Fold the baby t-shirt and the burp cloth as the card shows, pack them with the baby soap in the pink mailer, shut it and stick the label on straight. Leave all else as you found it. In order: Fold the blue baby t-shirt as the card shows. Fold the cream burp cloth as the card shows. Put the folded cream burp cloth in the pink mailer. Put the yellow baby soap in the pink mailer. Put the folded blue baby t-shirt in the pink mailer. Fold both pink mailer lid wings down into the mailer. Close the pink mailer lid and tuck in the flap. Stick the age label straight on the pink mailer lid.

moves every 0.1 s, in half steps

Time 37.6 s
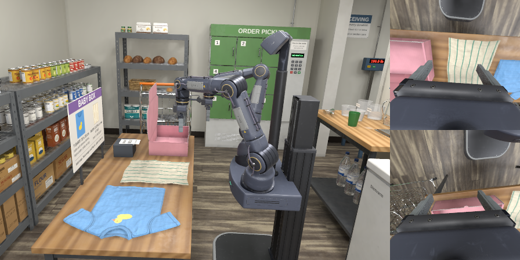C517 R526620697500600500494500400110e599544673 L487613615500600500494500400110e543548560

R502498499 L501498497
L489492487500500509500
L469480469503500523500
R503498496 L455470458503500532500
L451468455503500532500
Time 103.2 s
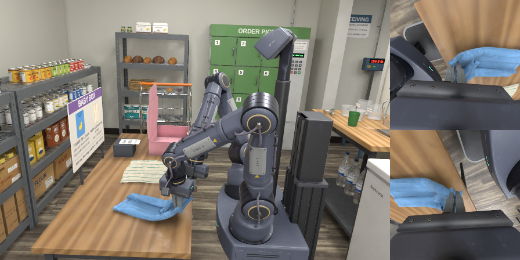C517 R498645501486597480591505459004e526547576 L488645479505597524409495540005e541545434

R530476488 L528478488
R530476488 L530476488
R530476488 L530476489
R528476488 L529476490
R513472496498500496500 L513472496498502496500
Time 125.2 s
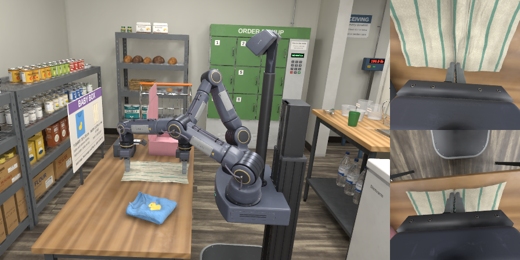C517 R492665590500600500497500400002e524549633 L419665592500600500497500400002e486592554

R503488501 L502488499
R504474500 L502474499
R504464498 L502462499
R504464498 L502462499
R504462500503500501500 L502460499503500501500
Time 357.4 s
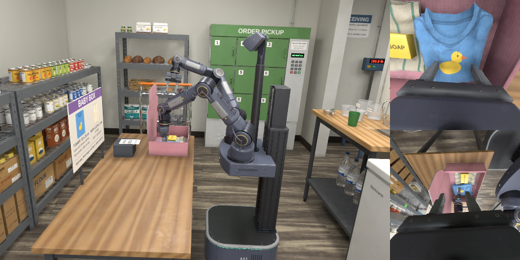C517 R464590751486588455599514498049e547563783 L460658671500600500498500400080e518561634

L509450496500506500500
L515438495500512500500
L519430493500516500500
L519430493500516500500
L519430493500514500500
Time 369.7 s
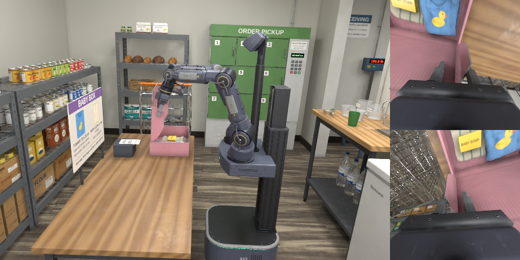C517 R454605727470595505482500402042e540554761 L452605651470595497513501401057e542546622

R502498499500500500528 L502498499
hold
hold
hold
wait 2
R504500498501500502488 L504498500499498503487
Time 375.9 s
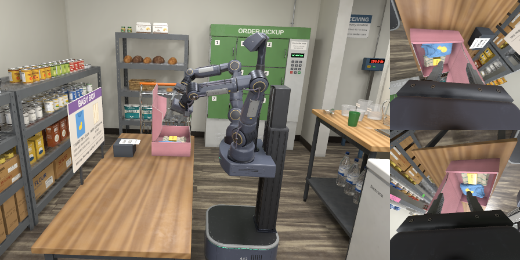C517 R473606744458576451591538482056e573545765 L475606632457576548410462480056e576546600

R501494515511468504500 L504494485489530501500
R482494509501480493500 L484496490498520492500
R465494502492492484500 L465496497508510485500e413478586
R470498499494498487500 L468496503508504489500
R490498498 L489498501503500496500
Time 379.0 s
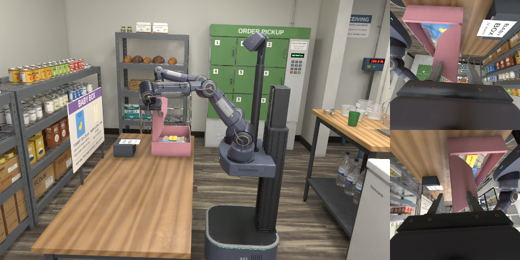C517 R445602736507571430600499509056e517574764 L447602640505571571400502505056e518561626

R511498481498496501500 L511500517501506502500
R511498481500496500500 L511500517
R508498480500496500500 L508498516500504500500
R507498483500496500500 L506498517498504501500
R505498484498496501500 L504498518501504502500
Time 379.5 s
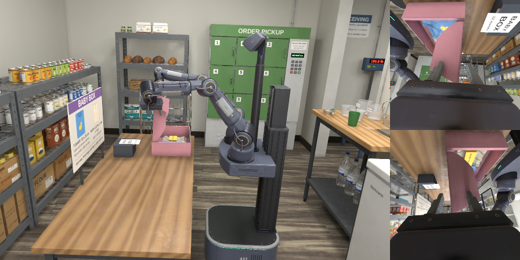C517 R447602731510571430599499513056e519572763 L449602645508571570401501510056e519560628

R505498484499496503500 L506498517501504502500
R505498484501496502500 L504500513500504500500
R506498486500496500500 L504498513500504500500
R503500487 L502498513
R503500487500498500500 L502498513501502502500
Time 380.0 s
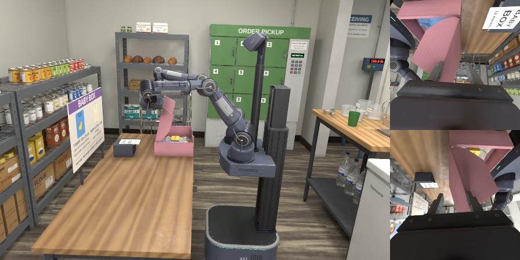C517 R448602728512571430599500517056e518572762 L449602648510571570401501514057e519560629

hold
hold
L502500508
hold
hold
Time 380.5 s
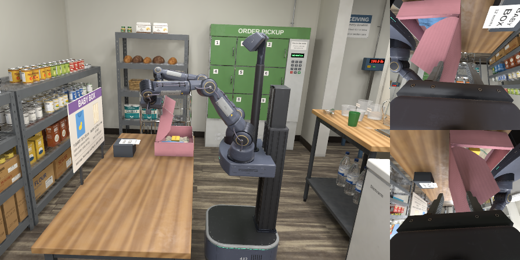C517 R448602728513571431598500518056e518572761 L449602648511571569401500515057e519560629

R504500498 L505500502
R506500504 L507500496
R507498510 L507500492
R507498514 L507500488
R507500514 L508498485
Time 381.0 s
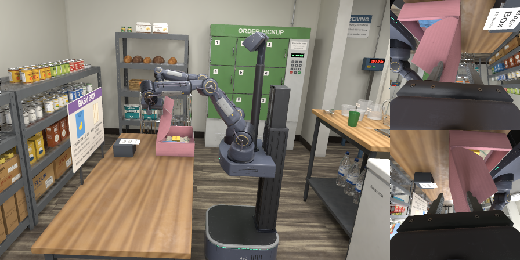C517 R449602730512571430598500517056e519571762 L450602646510571570401500514056e520559628

R509500513 L508498485
R509498513 L508498485
R507498514 L508498485
R507500514 L508500485
R510500515 L508500485
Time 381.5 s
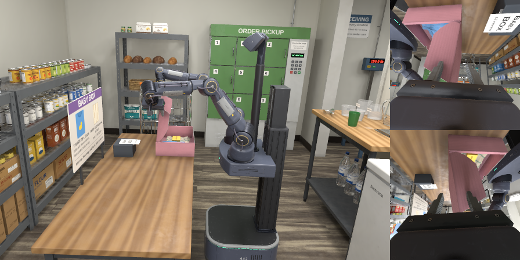C517 R450602733512571430599500517056e520571764 L452602643510571570401500514056e521558626

R513498522 L513498476
R519498533 L519498466
R520498539 L522498463
R519498538 L520498463
R519500538 L519500462
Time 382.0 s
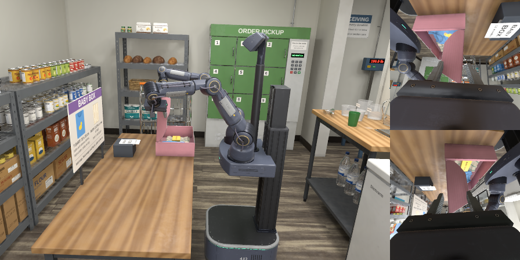C517 R454602742512571430599500517056e523570768 L456602634510571570401500514057e523557623

R520500535 L520500463
R513498522 L514498478
L505498493
hold
hold
hold
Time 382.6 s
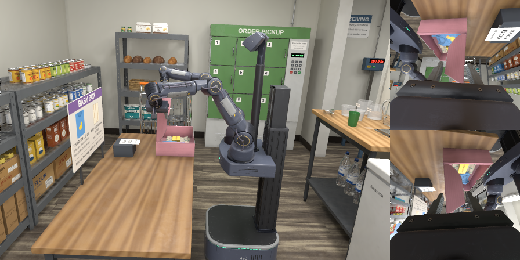C517 R456602747512571430599500517056e525570770 L458602629510571570401500514057e524557621

hold
L504498498
R504498498
hold
L503498501
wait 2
R506490499507512501497 L504490500493488499497
R508484498513524500500 L507482501487474500500
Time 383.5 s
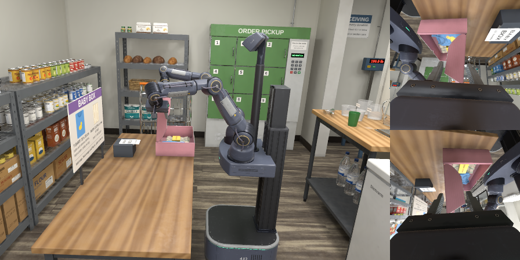C517 R456602747510572431599499514056e527568770 L458601629508572569401501511057e525556621

R511478499516530501500 L513478500484468499500
R508480498516530501495 L512482501484468499500
R506480499516530501500 L507482501482470500500
R507480501516528501500 L507480501482470500492
R509478500518530500500 L509480500482468500500
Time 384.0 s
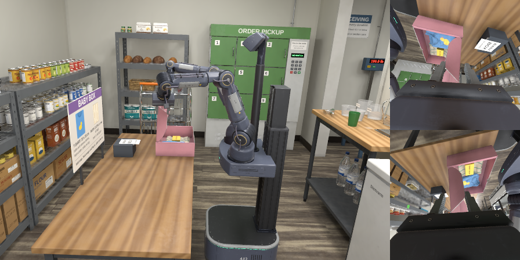C517 R458596747492582443599500486048e540556767 L460596630489582556402501481046e540547624

R509480500518530500495 L511480499484470499497
R509480500518530500500 L511480499484470499500
R509480500516528501497 L509480500485470501500
R509478500516528501500 L509478500483468502500
R509480500518528500500 L512480501484470499495
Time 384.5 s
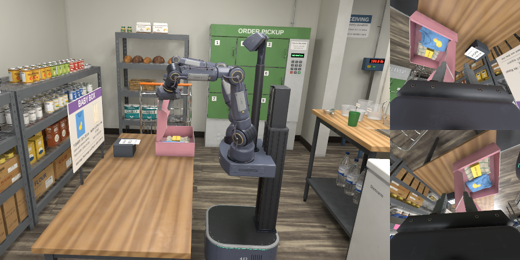C517 R460592747479589459592504462040e550550763 L462592630477589540410496456043e553542625

R507490492515526495500 L508490507486472494500
R505500482513524491495 L504500516487474487500
R501506479513524487500 L502504521487476487500
R504504480513522487500 L503504521488476486495
R505502479512522488500 L503504521488476486500
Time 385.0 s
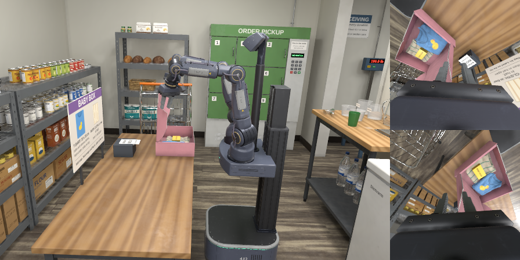C517 R461591743479595479580504440035e550548758 L463591634478595520426497433033e554542633

R505502478512522488495 L504504522488476486500
R505504478512522488500 L504504522489476487500
R504506480512522488495 L504506518489478487493
R502518486507512492500 L502518513494486492500e483508533
R498530492503504496496 L496532506498496496495e490506521
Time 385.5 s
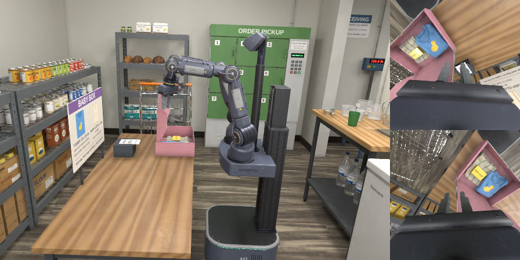C517 R461592738487599491568503427025e546548752 L464592639486599507439497421026e549544644

R498536496500500500500 L497536504e495502509
R496538497500500500495 L498538501500500500496e496502506
R498538496 L496538502
R498536496 L496536502
R499520498 L499520503
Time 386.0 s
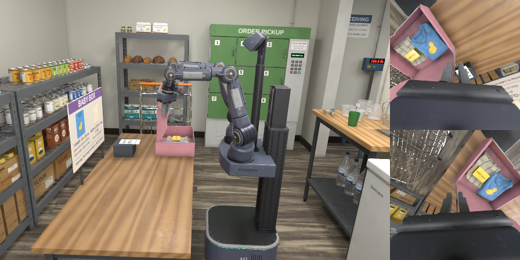C517 R460604737488599492568503426016e545549753 L462604640487599507440498420017e548544646

L503504501
hold
R502498499
R502498499501500502484 L502498499501500502484
R503498496498506501500
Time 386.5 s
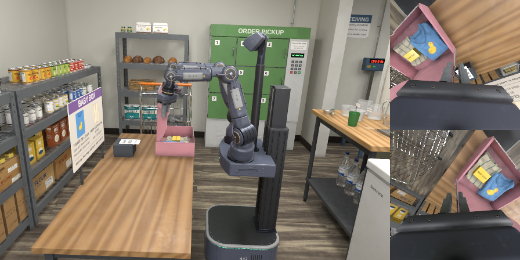C517 R460604737487599492567503426016e545549753 L462605640486599507440498420017e548544646

R506498495498510501500 L503498501500498500500
R505500497500508500500
hold
hold
hold
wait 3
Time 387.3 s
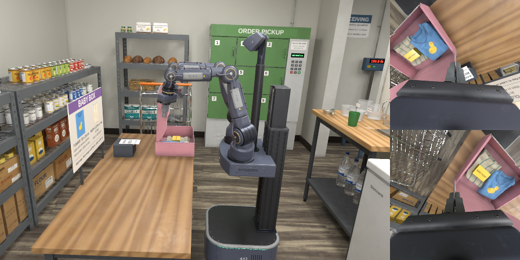C517 R460604736487599492564502423002e546548753 L462604640486599507440498420002e548544646

R505498497500510500500 L504500500500490500500
R508500494500520500500 L507500505500480500500
R507500492500524500500 L508500507500476500500
R507498492500524500500 L508500507500476500500
R506498490500524500500 L508500507500476500500
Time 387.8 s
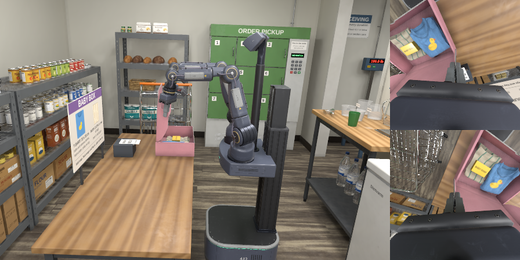C517 R462605734485599494549502413002e547547752 L463605643485599505456498410002e550544648

R506498490500524500500 L508500507500476500500
R506498490500524500500 L505498506502476499500e502504521
R506498490500524500500 L506498508502476499500
R507500492500524500500 L504500509500476500500
R506500490500524500500 L504500509500478500500
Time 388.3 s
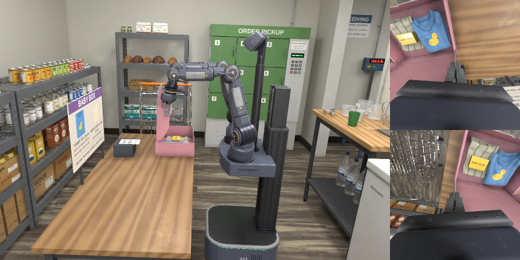C517 R463605731484599496529501404002e549546750 L464605645484599503476499403002e551545653

R506498490500524500500 L504500509500478500500
R504498489499524498500 L504498509500476500500
R504498489499524498500 L504498509500476500500
R504498489500524500500 L503500510501476502500
R504500489500524500500 L503500510501476502500
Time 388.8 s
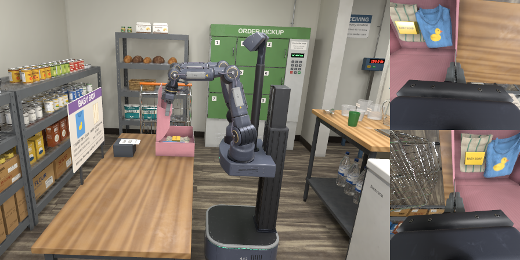C517 R463605728484599499507500400002e549546748 L465605648484599500498500400002e552546658

R504498489500524500500 L502500508501478502500
R502498490500524500500 L500498509500478500500
R502498490500522500500 L500498509500478500500e495512525
R501498493500514500500 L503500505500484500500
R501500497500506500500 L503500501
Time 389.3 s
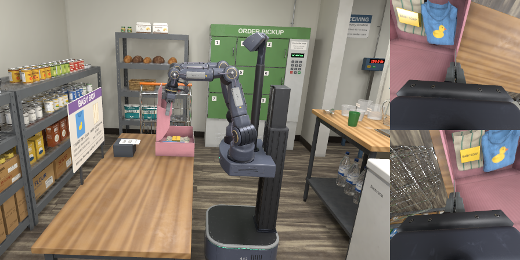C517 R463605726484599501490500400002e548546746 L465605650484599498514500401002e552548662

hold
hold
R506500499499500503500 L505500497500500504500
R511502499501502506500 L508504498501500506500
R513504500500502509500 L511504499500498509500
R513506500501502511500 L513506500501498511500
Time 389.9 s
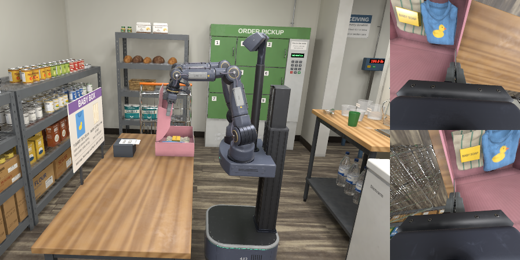C517 R465605726480598501490499401002e552545747 L466605650480598498514501401002e555547662

R516508501500502513500 L515508499501500515500
R519510502499502516500 L518510500500500518500
R521512503500502518500 L518512500500500518500
R521514503500502518500 L518512500500500518500
R519514502500502518500 L518514500500500518500
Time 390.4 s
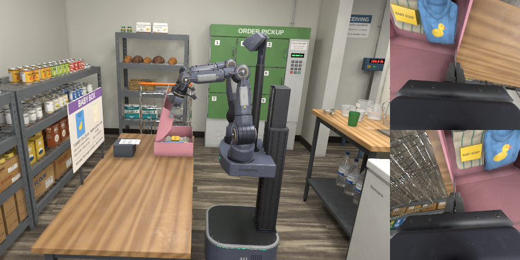C517 R469608726465594501490497401002e563543753 L470608651465594498512503401002e568544661

R519514502500502518500 L518514500500498518500
R519516502500502518500 L517516498501498520500
R516514501499502516500 L515514499500500518500
R511508499500502509500 L510508497
R504502500
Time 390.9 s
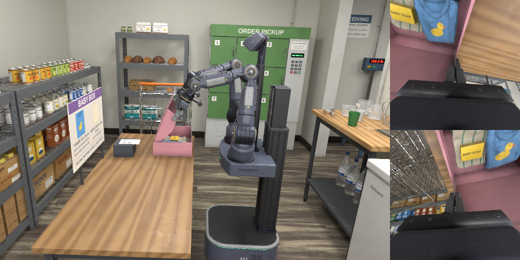C517 R473612726451587501490496401002e571543757 L474612651452588498511504401002e578544660

hold
L502500499501498502500
hold
hold
R507508501499502507500 L506508499500500509500
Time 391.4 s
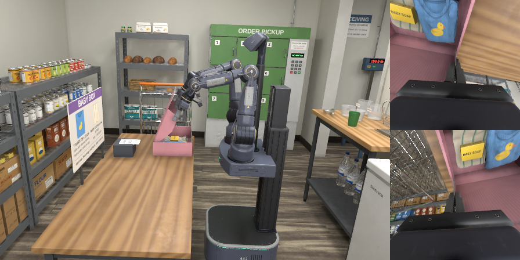C517 R473612726451587501490496401002e571543757 L474612651451587498511505401002e578544660

R514516502499502516500 L513516498501500515500
R519518502500502518500 L517518498501500520500
R518518500500502518500 L515518499500498518500
R515520499500502518500 L513520498502498517500
R515520499500502518500 L513520498502500517500
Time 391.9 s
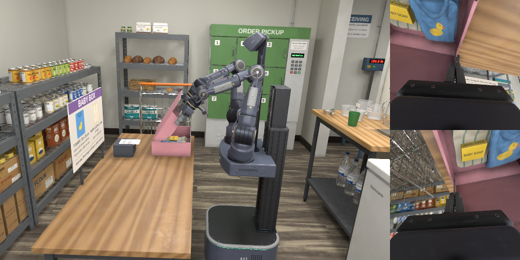C517 R477618727436577502490494401002e578544761 L477618651436577499510506401002e587544659

R513520500499502516500 L513520498502500517500
R513522500499502516500 L513520498502498517500
R512522501500502518500 L511522499501498520500
R512524501500504518500 L508522498500500518500
R511524499499504516500 L508524498502500517500
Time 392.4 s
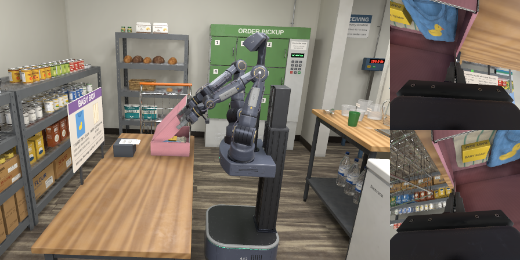C517 R480624727424565502491493401002e580544763 L480624651424565499508508401002e590544655

R509524500499502516500 L508524498502500517500
R507526501500502518500 L508524498502500517500
R507526501500502518500 L505524497502500517500
R505526502499504516500 L504526498502500517500
R505526502499504516500 L504526498502498517500
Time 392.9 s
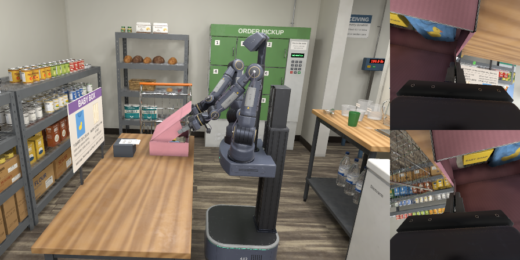C517 R482630727414551503492491401002e575543759 L481631651414551500506509401002e583541648

R503526501499502516500 L504526498502498517500
R503524501499502516500 L502524499502500517500
R502514499 L499514498
R500506500499502503500
L502500499
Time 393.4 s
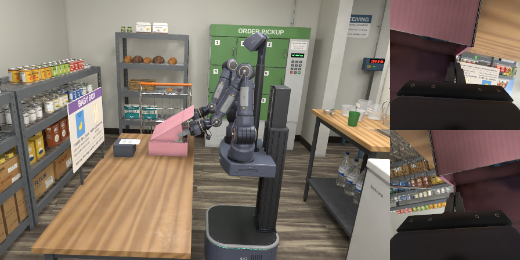C517 R482634727409542503492490401002e564543754 L481634651409542500504510401002e572541650

hold
R501500502500500500510
R501500502500500500508
R500500500497502499500
R500500500497502499500
hold
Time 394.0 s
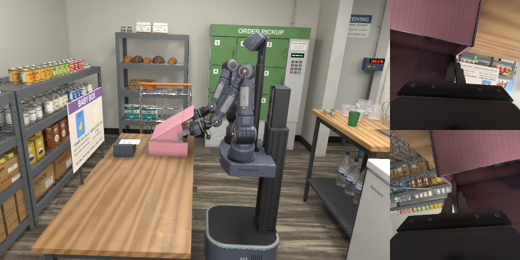C517 R482635727410542503492490401010e564543754 L481634651409542500505510401002e572541650

hold
R502498499500500500510
hold
hold
hold
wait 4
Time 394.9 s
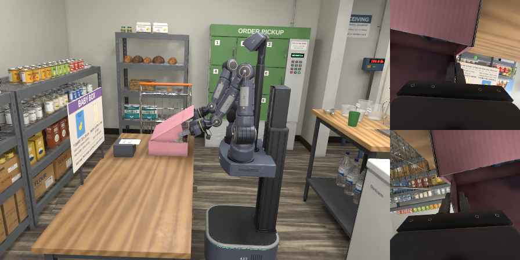C517 R482635727410543503492490401020e564543754 L481634651409542500505510401002e572541650

R502498499500500500510
hold
R504498498
R515492499501500497500
R529486499500500496500
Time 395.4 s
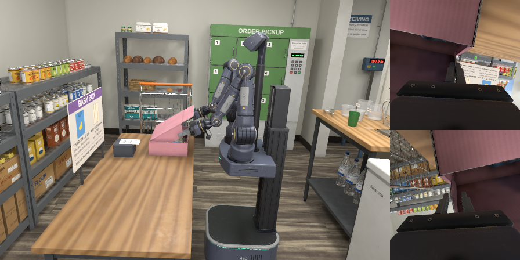C517 R484633727410544503492490401030e567543755 L481634651409542500505510401002e572541650

R537484497499500494500
R535484498500500491500
R534482497500500491500
R533484499500500491500
R521492516499500489500
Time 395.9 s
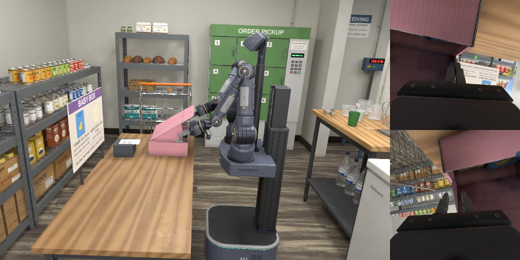C517 R493629727414551503491491401030e582545764 L481634651409542500505510401002e572541650

R510498533500500487500
R503498541500500487500
R501498542500500487500
R502500539500500487500
R502498539498500487500
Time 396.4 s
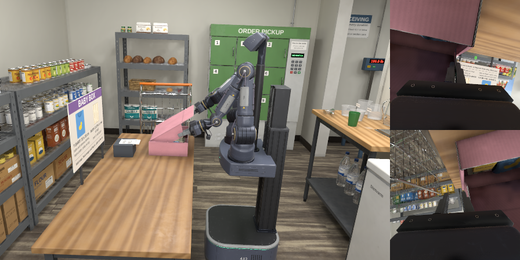C517 R494629738421561502490491401030e595549770 L481634651409542500505510401002e572541650

R503496523488500486500e530514512
R504492509477498485500e527516518
R504490500471496486500
R504488500471496486500
R505488497470498484500
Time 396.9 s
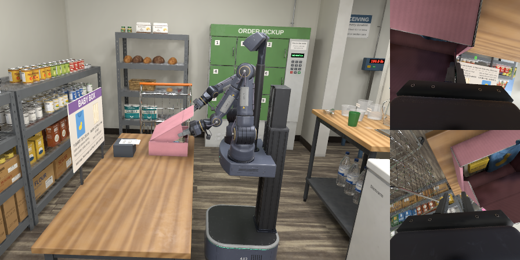C517 R495627741430570485489470405030e602554775 L481634651409542500505510401002e572541650

R507490496470498484503
R507490496471496486500
R505488497471496487500
R504492498482498491500
hold
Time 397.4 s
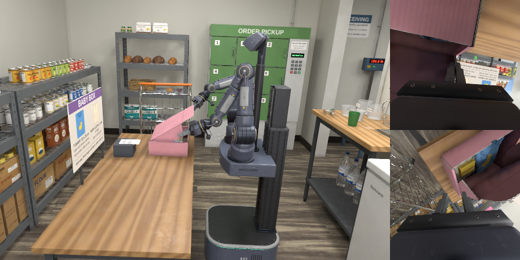C517 R496625741439572467487450414033e602562786 L481634651409542500505510401002e572541650

hold
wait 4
R499500498
hold
R501498497
hold
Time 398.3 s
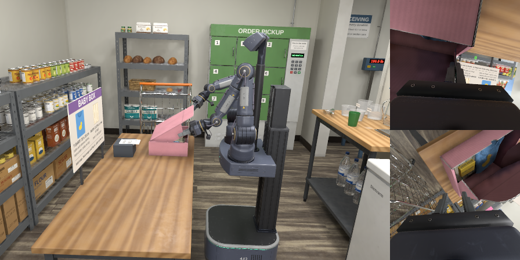C517 R496625740439572468487451414033e602562786 L481634651409542500505510401002e572541650

hold
R502494499488498493500
R504488498474498488500
R505486497469496486500
R506486499470496484500
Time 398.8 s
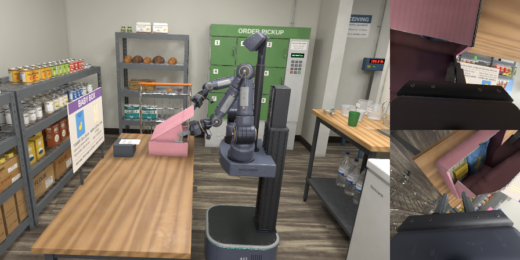C517 R496623740446570453484437424033e601567792 L481634651409542500505510401002e572541650

R506484499470496484500
R506484499471498486503
R506484499471498486500
R506484499470496484500e486540534
R504484500468496485500
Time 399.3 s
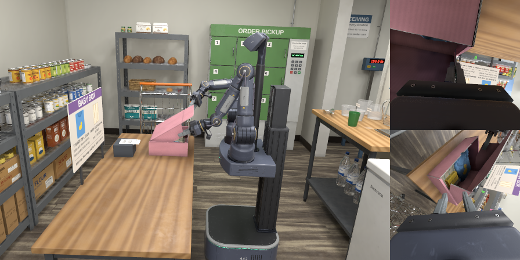C517 R498619741458561433475421444036e598576801 L481634651409542500505510401002e572541650

R504484500469498486500
R504482500471498486500
R506482499471496486500
R504482500471496486500
R504482500470498484503
